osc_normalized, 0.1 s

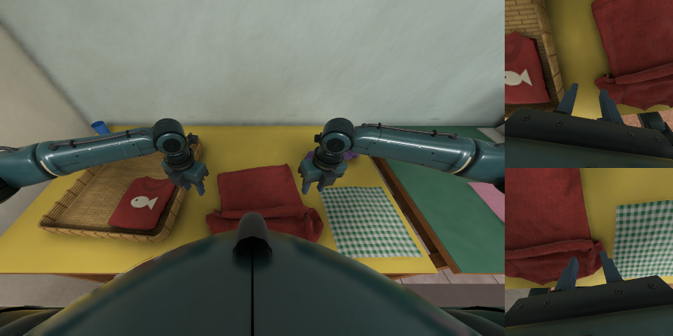R 398 -187 140, 0 -1 -100, 19 -98 1, 41. L 399 181 138, 0 0 -100, -37 -93 0, 40. Base. Head 0 50. Camera 106 0 589, 64 0 -77, 0 -100 0

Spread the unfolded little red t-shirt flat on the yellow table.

[0.035, 0.030, 0.062, 0.000, -0.002, -0.057, 0.26, 0.031, -0.036, 0.062, 0.000, 0.000, 0.092, 0.27, 0.000, 0.000, 0.000, 0.000, 0.000]
